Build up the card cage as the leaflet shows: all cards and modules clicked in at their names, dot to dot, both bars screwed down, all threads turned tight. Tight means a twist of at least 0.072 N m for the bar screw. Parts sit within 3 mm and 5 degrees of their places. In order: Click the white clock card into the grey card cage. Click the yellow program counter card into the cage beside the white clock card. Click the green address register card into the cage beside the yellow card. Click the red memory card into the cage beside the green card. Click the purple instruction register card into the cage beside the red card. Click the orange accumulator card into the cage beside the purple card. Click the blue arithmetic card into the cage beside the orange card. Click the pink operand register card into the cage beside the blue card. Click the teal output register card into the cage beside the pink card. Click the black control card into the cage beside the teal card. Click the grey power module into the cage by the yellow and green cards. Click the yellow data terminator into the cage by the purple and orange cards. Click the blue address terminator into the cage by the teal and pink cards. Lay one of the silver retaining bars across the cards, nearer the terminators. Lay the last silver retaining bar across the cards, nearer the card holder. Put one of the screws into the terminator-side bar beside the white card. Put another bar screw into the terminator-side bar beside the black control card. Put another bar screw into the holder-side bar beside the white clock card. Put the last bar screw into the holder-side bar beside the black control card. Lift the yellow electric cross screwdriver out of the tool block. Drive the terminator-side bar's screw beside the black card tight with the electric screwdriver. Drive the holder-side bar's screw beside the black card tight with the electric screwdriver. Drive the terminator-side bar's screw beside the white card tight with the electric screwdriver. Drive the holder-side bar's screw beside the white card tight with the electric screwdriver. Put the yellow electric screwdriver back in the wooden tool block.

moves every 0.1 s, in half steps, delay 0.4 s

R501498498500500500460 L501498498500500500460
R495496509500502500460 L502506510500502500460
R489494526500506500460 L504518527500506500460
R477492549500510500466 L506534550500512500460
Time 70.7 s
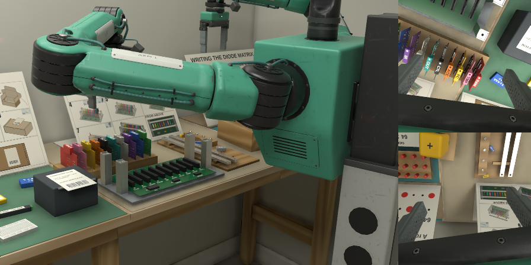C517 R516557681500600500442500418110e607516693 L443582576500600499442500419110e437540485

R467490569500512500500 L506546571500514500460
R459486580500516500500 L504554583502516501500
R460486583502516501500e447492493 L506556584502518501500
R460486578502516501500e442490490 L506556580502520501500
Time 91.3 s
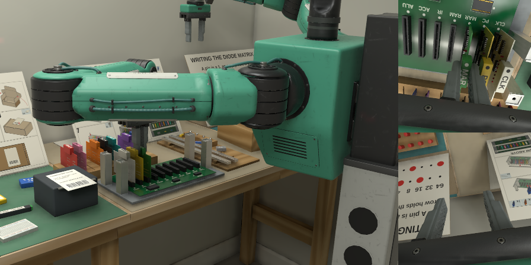C517 R499552713500600500426500432050e588515691 L464614573501600500426500433011e435555485

L501500498
L501498498
hold
hold
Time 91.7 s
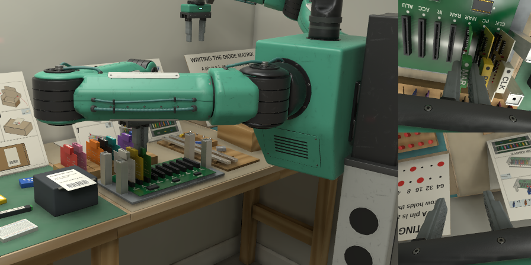C517 R499552712500600500426500432050e588515691 L464614573500600500426500433011e435555485

hold
L501498498498500499510
L501496498498500499507
L501478498
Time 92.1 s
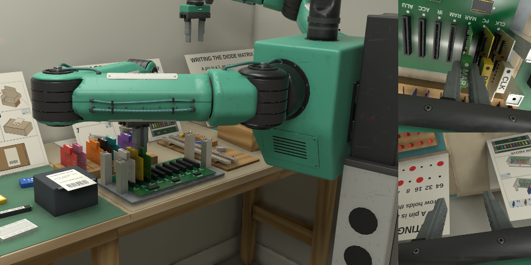C517 R499553713500600500426500432050e588515691 L464614573500600500426500433011e435555485

L494456499500500500500
L474452502
L447458507e502478496
L421476513e501486498
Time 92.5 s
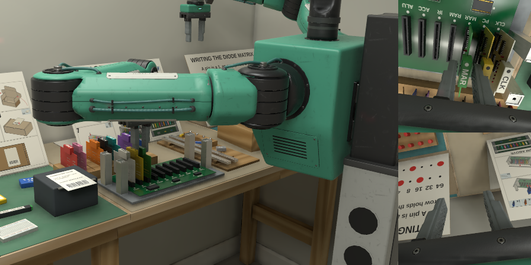C517 R499552713500600500426500432050e588515691 L464614573501600499426500433019e435555485

L403490518502502501500e500498500
L394498518e499502502
L393500515
L395498516
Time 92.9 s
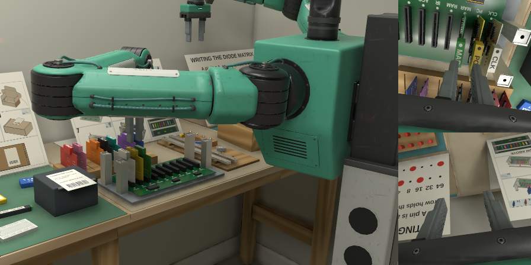C517 R499552713500600500426500432050e588515691 L459606574501600499426500433018e436551484

L396498518
L406504517
L418512514501502503500
L446524508
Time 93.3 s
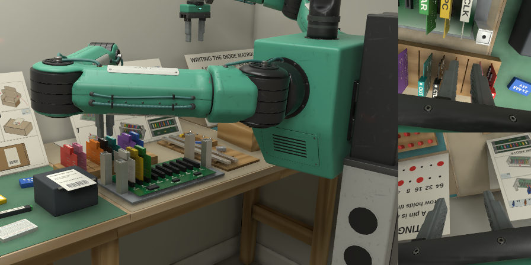C517 R499553713500600500426500432050e588515691 L437605577501600500425501434018e436551484

L476534503
L494524499
L501508498
hold
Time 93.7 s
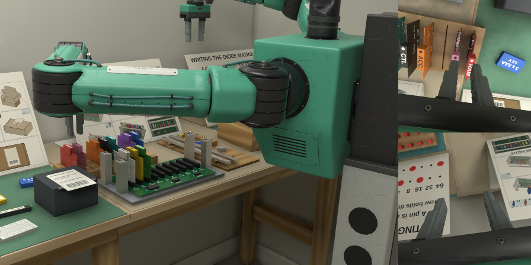C517 R499553713500600500426500432050e589515691 L417606580501600500425501434018e435552489

hold
hold
hold
L501512503499500502500
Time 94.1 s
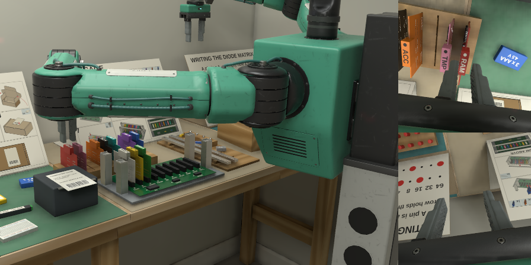C517 R499552713500600500426500432050e589515691 L413611581500600500424500434018e435554490

L500524504
L501534503497500501500
L500532500
L501520498
hold
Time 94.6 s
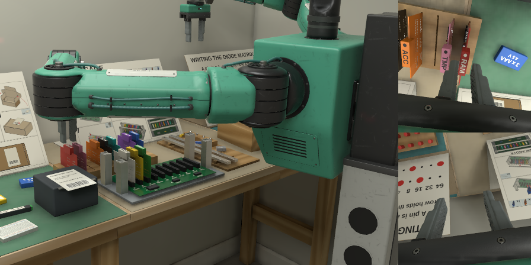C517 R499552713500600500426500432050e589515691 L413612581500600500424500434018e435554490

hold
L503498499502500501482
hold
hold
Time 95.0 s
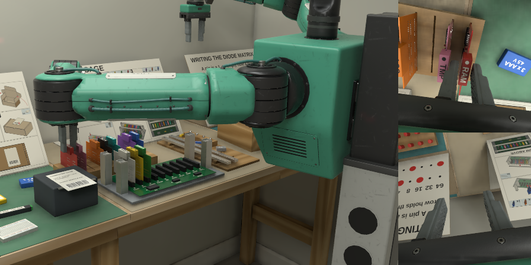C517 R499553713500600500426500432050e589515691 L413619581499600498424499434018e435557492

L501500498
L501496498
L501478498
L503454499
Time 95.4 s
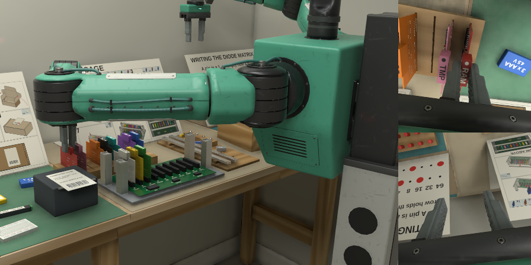C517 R499552713500600500426500432050e589515691 L413618581499600499424499434011e435557491

L503428499e500464509
L505410498
L513398497
L525404495498498499500
L553426493
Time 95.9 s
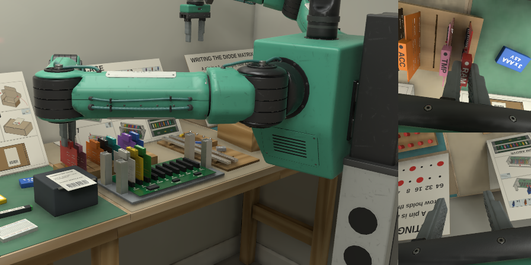C517 R499553713500600500426500432050e589515691 L413613581499600499424499434011e435555491

L582452493
L599476490501500498500
L607492488
L607500488e501494494
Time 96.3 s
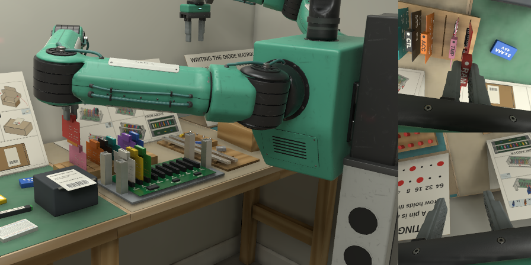C517 R499552713500600500426500432050e588515691 L417593581499600499425499434011e435546491

L609500489
L609500489
L607506490
L598526492501498498500
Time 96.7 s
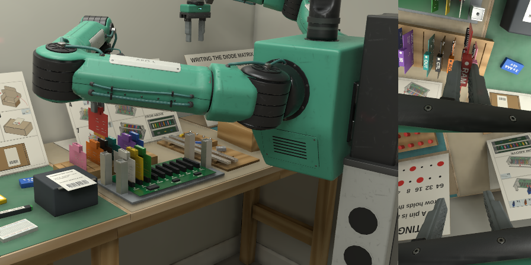C517 R499552713500600500426500432050e588515691 L440589579499600499425499434011e436543488

L582550493
L553576493e495534513
L524588497501500498500e496540507
L508578497e497534501
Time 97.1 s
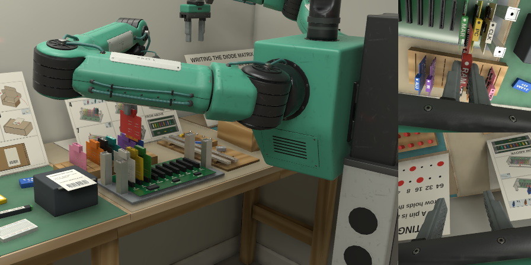C517 R499552713500600500426500432050e588515691 L459589578499600499425499434011e436543489

L501554498e499526502
L501526498
hold
hold
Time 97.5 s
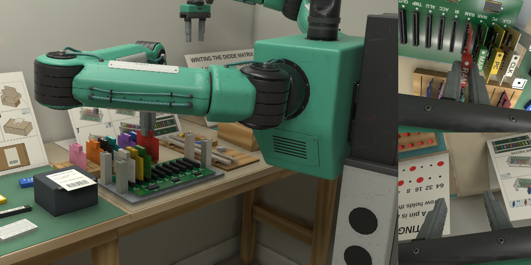C517 R499553713500600500426500432050e588515691 L469606577500600499426500433011e435549492

L501498498
hold
L498502499
L498506499
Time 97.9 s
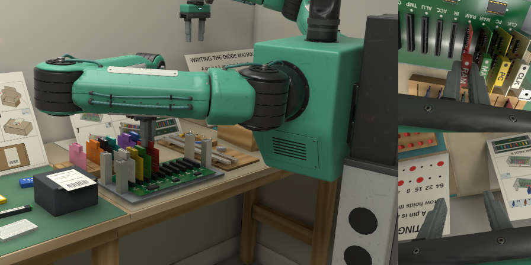C517 R499552713500600500426500432050e588516690 L469611577500600500426500433011e435552491

L501510498
L501514498
L501516498
L500522500500500500500
L501522498
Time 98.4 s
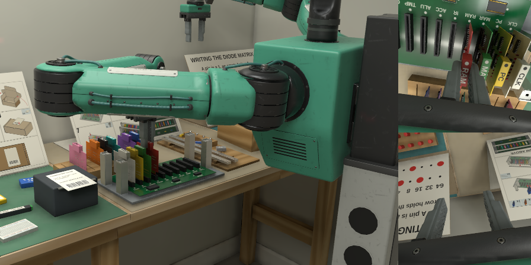C517 R499553713500600500426500432050e588516690 L469612577500600500426500433011e435552491

L500528500
L498530499
L498526499
L498514499
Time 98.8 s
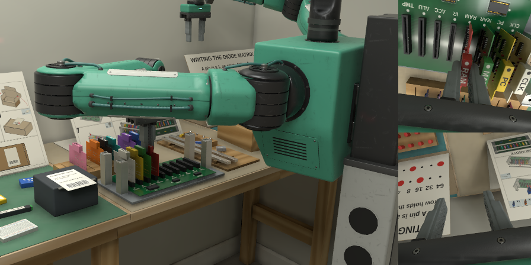C517 R499552712500600500426500432050e588516690 L469614577500600500426500433011e435554491

L498502499
L500500500
hold
hold
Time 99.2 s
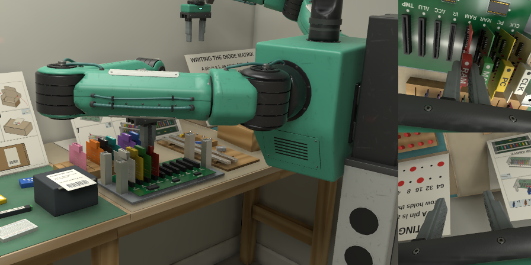C517 R499552712500600500426500432050e588516690 L469614577500600500426500433011e435554491

hold
L500500500498500499510
L500498500498500499507
L500478500
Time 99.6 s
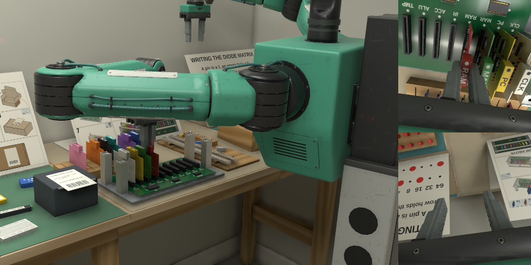C517 R499552713500600500426500432050e588516690 L469614577500600500426500433011e435554491

L498456504
L489450521
L476460546
L463478571
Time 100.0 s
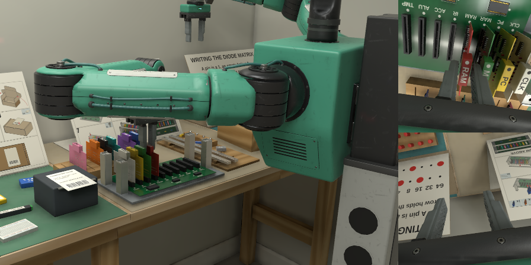C517 R499553713500600500426500432050e588516690 L469614578500600499426500433018e435554492

L456490590502502501500e502494575
L454498593e505492577
L452500592e509496579
L456506585
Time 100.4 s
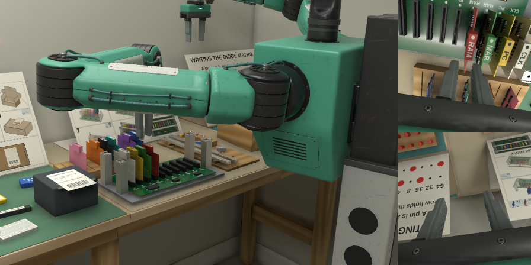C517 R499552712500600500426500432050e588516690 L465605584501600499426500433018e435550496

L462512575
L476528546501502503500
L487536520
L496526503
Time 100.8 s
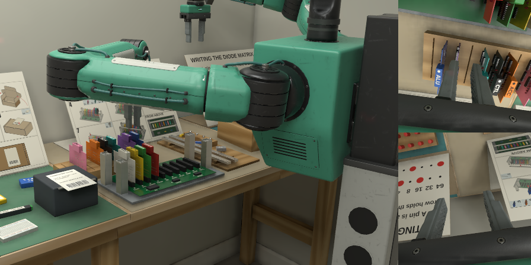C517 R499553713500600500426500432050e588516691 L454605604501600499425500434018e435549511

hold
hold
L501498498
L501500498
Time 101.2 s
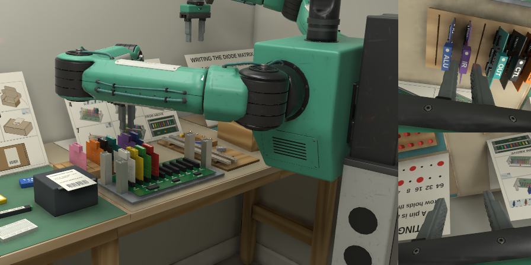C517 R499553713500600500426500432050e588516690 L450611613500600499425499434018e437552521

L499512497
L499524497
L499532497
L501532498
L501522498
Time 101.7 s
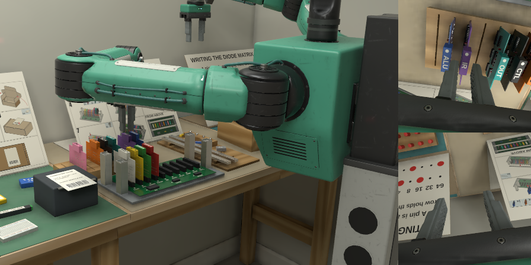C517 R499553713500600500426500432050e588516690 L450611613500600500425499434018e437552521

hold
L502498496
L502498496500500500482
hold
